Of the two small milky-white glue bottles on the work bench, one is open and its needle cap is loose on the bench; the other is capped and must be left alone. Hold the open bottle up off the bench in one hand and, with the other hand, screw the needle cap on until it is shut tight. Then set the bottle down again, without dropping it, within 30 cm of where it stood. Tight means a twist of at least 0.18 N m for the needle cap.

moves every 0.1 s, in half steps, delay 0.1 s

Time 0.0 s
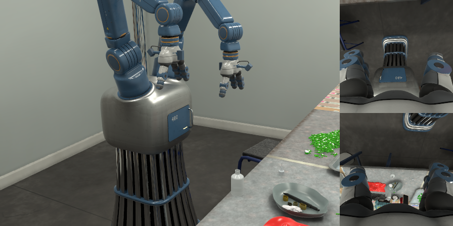C517 R497574583500600500555500583115t500428616i515570617m485570617e441487627 L554595630500600500445500417114t500572616i515429617m485429617e521499685

hold
R500506500 L500506500
R500520500e500518500 L500520500e500518500
R500534500e499536502 L499534502e499536502
R499540502e499544502 L499540502e499544502
R500534500e497540501 L500534500e499540502
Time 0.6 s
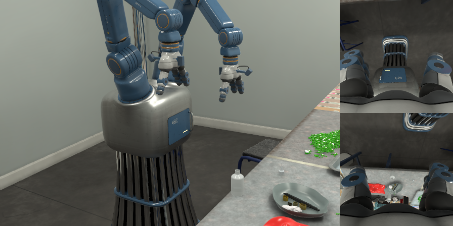C517 R497580583500600500555500583115t500428616i515570617m485570617e442491626 L554601630500600500445500417114t500572616i515429617m485429617e521503685

R500524500e497528501 L500524500e499528502
R498508499
hold
hold
hold
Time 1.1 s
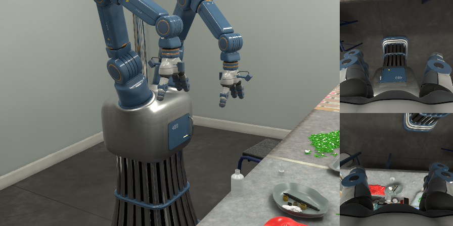C517 R497583583500600500555500583115t500428616i515570617m485570617e441497627 L554605630500600500445500417114t500572616i515429617m485429617e521509685

hold
Rt500503500i500496500m500496500 L494508478493504497500t500497500i500505500m500505500
R499500502t500510500i500490500m500490500 L489518451485508495500t500490500i500510500m500510500
Rt500512500i500488500m500488500 L485526430479512493500t500488500i500512500m500512500
Rt500511499i500490499m500490499 L483530418474514491500t500489499i500511499m500511499
Rt500510499i500490499m500490499 L480532415470516489500t500490499i500511499m500511499
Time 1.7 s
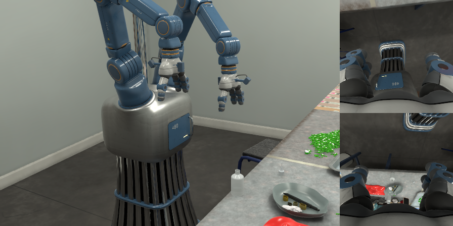C517 R497584583500600500555500583099t500438617i515560618m485560618e441497627 L552610618504599488439492421100t500562616i515440618m485440618e520512680

Rt500511500i500489500m500489500 L481534418471516487500t500489500i500511500m500511500
Rt500512500i500488500m500488500 L484534421469514486500t500488500i500512500m500512500
Rt500512500i500488500m500488500 L485534424470514485500t500488500i500511500m500511500
Rt500511500i500488500m500488500 L486534428470514485500t500497500i500502500m500502500
R504500500t500512500i500488500m500488500 L486534433470516485500t500499500i500501500m500501500
